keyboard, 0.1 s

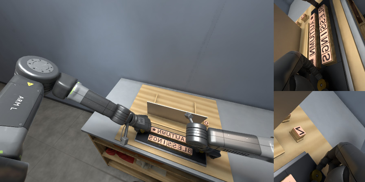R 318 585 208, 0 100 0, 100 0 3, 10, tips 14 29 124, 15 64 125, 7 44 65, -10 41 57, -21 40 52. L 32 584 308, -1 98 21, -100 -1 -3, 10, tips 16 -29 124, 15 -64 125, 6 -45 64, -10 -42 57, -22 -41 52. Base. Head 7 42. Camera 1488, 0 67 74, 100 0 0

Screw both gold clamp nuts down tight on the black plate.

R> q11 L> q11
